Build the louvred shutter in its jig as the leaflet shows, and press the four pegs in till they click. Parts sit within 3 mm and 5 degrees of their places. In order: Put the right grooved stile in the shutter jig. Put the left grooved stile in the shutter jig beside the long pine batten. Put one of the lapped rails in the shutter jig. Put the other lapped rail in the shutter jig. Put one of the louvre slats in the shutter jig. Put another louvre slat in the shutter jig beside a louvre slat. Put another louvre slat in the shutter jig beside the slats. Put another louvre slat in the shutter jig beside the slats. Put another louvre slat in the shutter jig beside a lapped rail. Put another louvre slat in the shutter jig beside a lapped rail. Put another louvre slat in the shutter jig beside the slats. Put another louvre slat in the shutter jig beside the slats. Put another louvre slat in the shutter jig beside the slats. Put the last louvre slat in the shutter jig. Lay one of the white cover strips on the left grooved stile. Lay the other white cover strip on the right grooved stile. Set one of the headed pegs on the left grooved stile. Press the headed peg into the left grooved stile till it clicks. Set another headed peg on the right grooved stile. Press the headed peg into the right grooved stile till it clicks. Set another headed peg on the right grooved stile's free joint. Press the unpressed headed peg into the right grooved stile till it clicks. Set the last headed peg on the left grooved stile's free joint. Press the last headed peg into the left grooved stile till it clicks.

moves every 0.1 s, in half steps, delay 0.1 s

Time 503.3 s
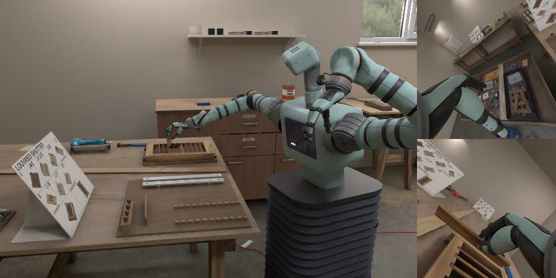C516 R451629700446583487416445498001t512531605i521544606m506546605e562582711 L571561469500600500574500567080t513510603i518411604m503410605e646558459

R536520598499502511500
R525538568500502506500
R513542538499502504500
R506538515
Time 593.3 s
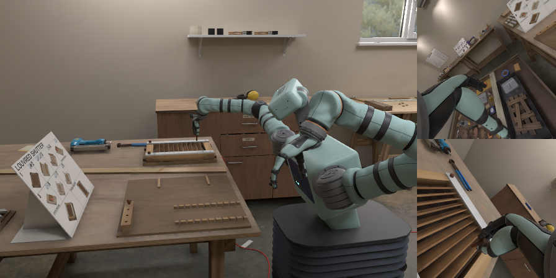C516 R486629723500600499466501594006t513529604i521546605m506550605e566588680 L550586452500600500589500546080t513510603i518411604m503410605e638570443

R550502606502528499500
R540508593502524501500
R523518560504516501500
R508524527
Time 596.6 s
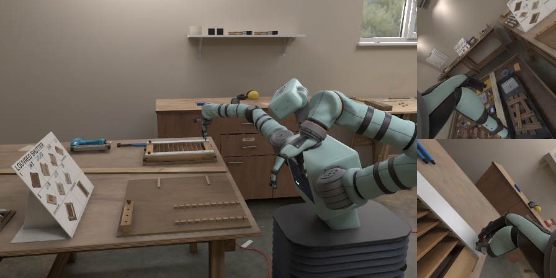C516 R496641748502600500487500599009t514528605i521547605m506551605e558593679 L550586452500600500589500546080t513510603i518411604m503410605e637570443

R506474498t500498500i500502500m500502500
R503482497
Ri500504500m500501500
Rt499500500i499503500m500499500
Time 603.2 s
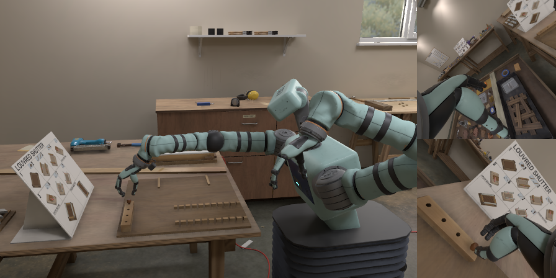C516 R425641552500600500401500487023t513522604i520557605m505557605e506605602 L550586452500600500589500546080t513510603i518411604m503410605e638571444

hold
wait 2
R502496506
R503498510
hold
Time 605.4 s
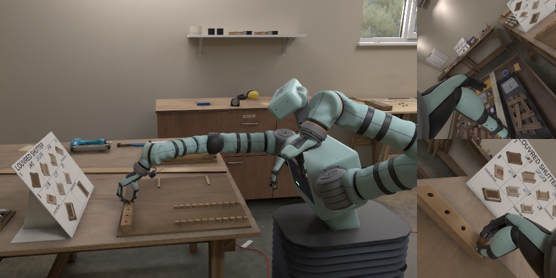C516 R425648553500600500401500487014t513526604i520554605m505553605e506608604 L550586451500600501589500546080t513510603i518411604m503410605e638570444

Rt500502500i500495500m500495500
Rt500503499i499499499m500499499
Rt501511497i499497499m500497498
Rt502518493i498494497m500494496
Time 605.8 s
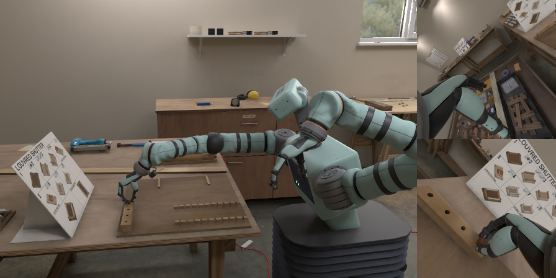C516 R425648553500600500401500487010t513527605i520550605m505550605e506608604 L550586451500600501589500546080t513510603i518411604m503410605e638570444

Rt502519492i499492497m500492496
R503488503t502518493i499490497
R503474503m499492497
R505458503t501517494
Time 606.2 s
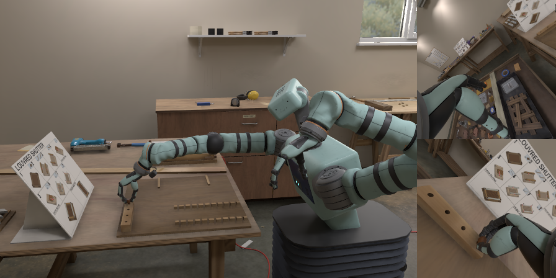C516 R425647553500600500401500487008t513530604i521551605m506550605e506607604 L550586452500600501589500546080t513510603i518411604m503410605e638570444

R505446503
R515436510500502500500
R530426527500506500500
R545438558499514498500
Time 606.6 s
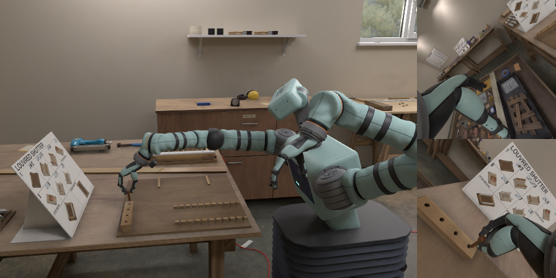C516 R426637553500600500401500488006t513531604i521551606m505548604e506602605 L550586451500600501589500546080t513510603i518411604m503410605e638570444

R557466592499526498500e512476604
R561490614500534500500i497489496e522480616
R562498620499538498500
R562498620499538496500
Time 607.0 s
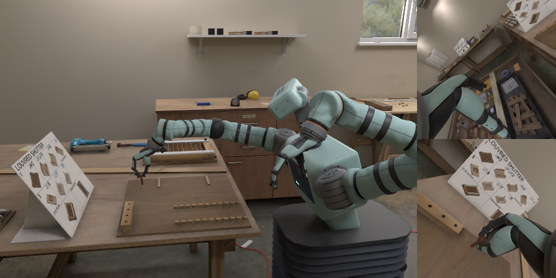C516 R437628571498600500400498505006t513531604i521551606m505548604e509596627 L550586452500600501589500546080t513510603i518411604m503410605e638570444

R562498620501538496500
R562498620501538498500
R562498620501538498500
R562498618501536496500
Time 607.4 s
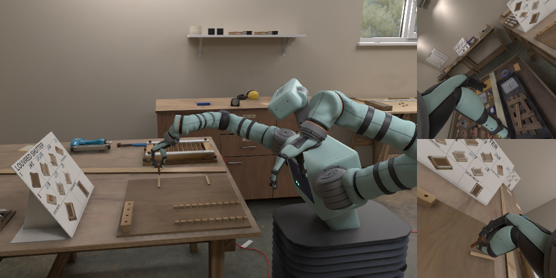C516 R451629597498600500406499533006t513531604i521551606m505548604e520592649 L550586452500600501589500546080t513510603i518411604m503410605e638570444

R562498618501536496500
R562498620501538498500
R562498618501538498500
R562498618501538498500
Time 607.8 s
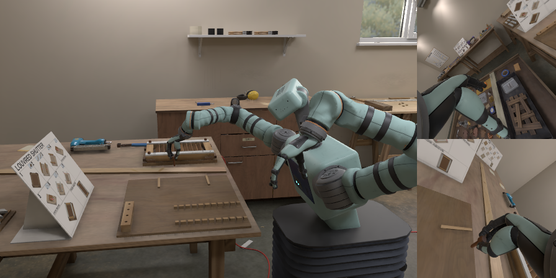C516 R464629623499600500418499558006t513531604i521551606m505548604e535589665 L550586452500600501589500546080t513510603i518411604m503410605e638570444

R562500620501538498500
R562500620501538498500
R562498618499538498500
R564498617499538498500i497488496m500495498
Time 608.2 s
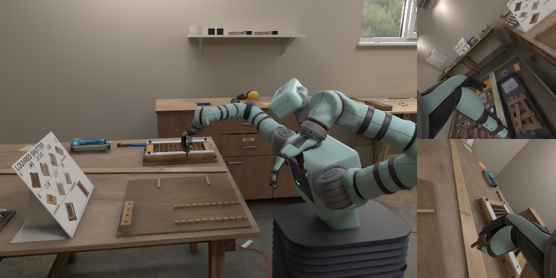C516 R477629649499600500438500578006t513531604i521551606m505548604e553588675 L550586452500600500589500546080t513510603i518411604m503410605e638570444

R564496617501538498500
R562498618501538498500
R562498618502538499500
R560500612502536499500e552502506
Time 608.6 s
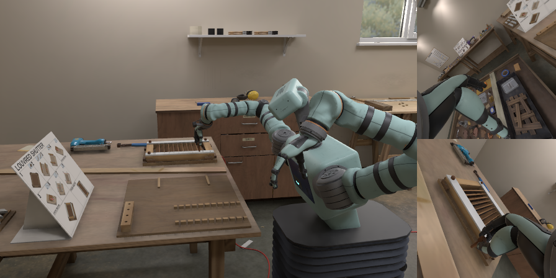C516 R491629675500600499463501593006t513531604i521551606m505548605e570586680 L550586452500600500589500546080t513510603i518411604m503410605e638570443

R555504601502532499500e541506505
R539514574502524499500
R521524538502512499500
R510522512502504499500
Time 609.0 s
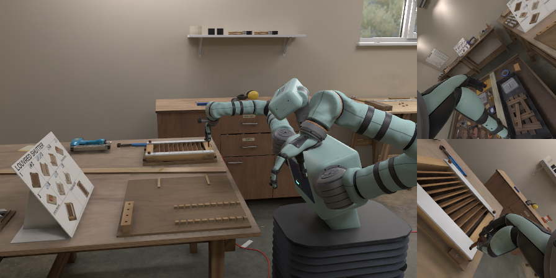C516 R502631696500600500485500599006t513531604i521551606m505548605e580587681 L550586452500600500589500546080t513510603i518411604m503410605e638570443

R504510501
hold
hold
hold
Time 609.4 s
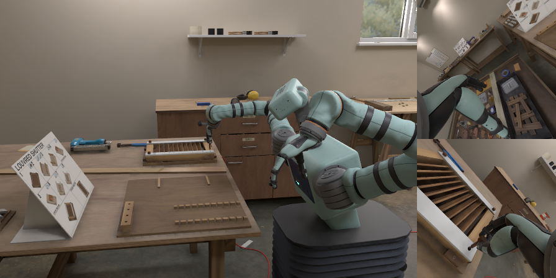C516 R503634698500600500487500599006t513531604i521551606m505548605e581587681 L550586452500600500589500546080t513510603i518411604m503410605e637570443

hold
R501496498t501516494i497487495
R501496496
R501496496
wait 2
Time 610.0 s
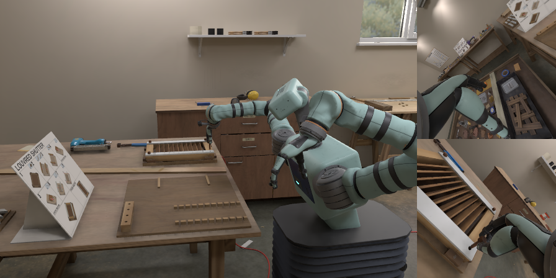C516 R502634697500600500487500599006t512531604i520551606m505548605e581587681 L550586452500600500589500546080t513510603i518411604m503410605e637570443

R505500496508500506500
R507504494515500510500
R507504494512500507500
R507506496507500502500
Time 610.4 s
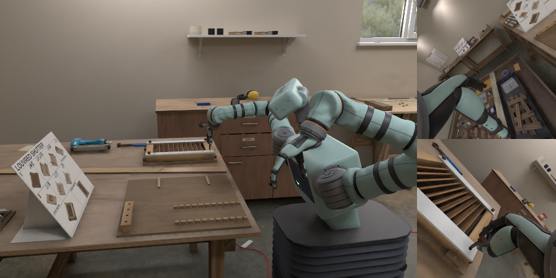C516 R503635697496600506487493599006t512531604i520551606m505548605e582586681 L550586452500600500589500546080t513510603i518411604m503410605e638570443

R505508496
R502508499
R502506499
R502506499
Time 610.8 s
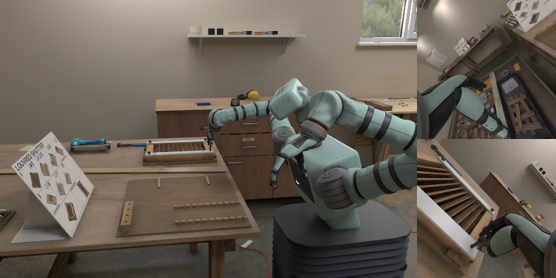C516 R503637696495599509487490599006t512531604i520551606m505548605e583586681 L550586452500600500589500546080t513510603i518411604m503410605e637570443

R502512499
R502516499
R502516499
R502518499
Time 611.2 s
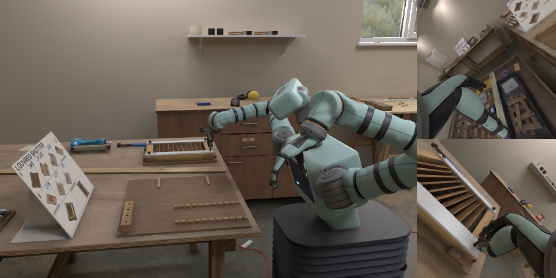C516 R503640696495599509487490599006t512531604i520551605m505548605e582586681 L550586452500600500589500546080t513510603i518411604m503410605e638570443

hold
R502506501
hold
hold
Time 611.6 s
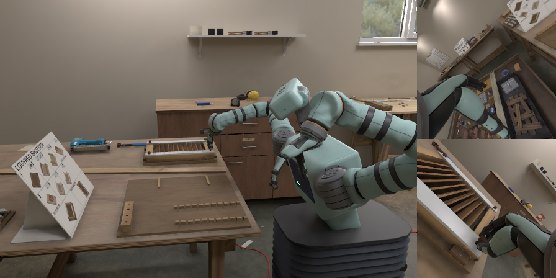C516 R504642696495599509487490599006t512531604i520551605m505548604e582586681 L550586452500600500589500546080t513510603i518411604m503410605e637570443

R501502502t502512496i498490496m500497499
R501498502498500499500t501504499i499497499m500499500
R499492504490500494500t500499500i500501500m500501500
R496484507483500490500t500499500i500501500m500501500
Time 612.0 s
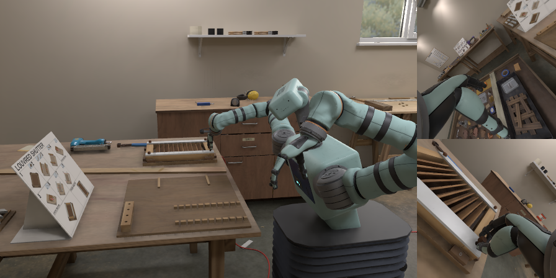C516 R503641696496600508487492599008t512529604i521552605m504548605e582586681 L550586452500600500589500546080t513510603i518411604m503410605e637570443

R497476505486500494500t500499500i500502500m500502500
R500474500t500499500i500502500m500502500
Rt500500499i500501500
Rt500499500m500502500
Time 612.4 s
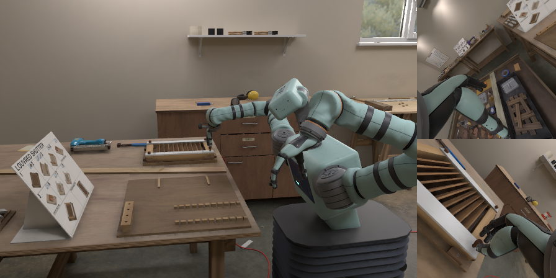C516 R503638697500600500487500599012t512527604i521554605m504551605e581586681 L550586452500600500589500546080t513510603i518411604m503410605e637570443

R502496499t500499500m501502500
Rt500498500
Rt501502500i499497500m501498500
Rt501504500i499494500m500496500
Rm500496500
Rt500504500i500494499m500495500
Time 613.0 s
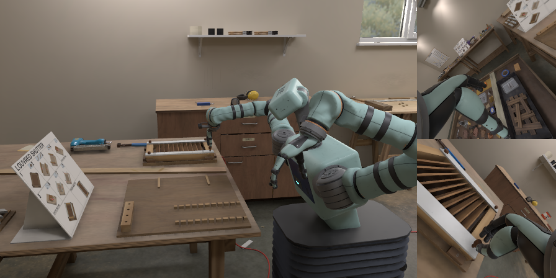C516 R503638697500600500487500599010t513528604i520551606m505551605e581586681 L550586452500600500589500546080t513510603i518411604m503410605e638570443

Rt500504500i500494500m500496500
Rt500504500i500495500m500495500
Rt500504500i500496500m500495500
Rt500504500
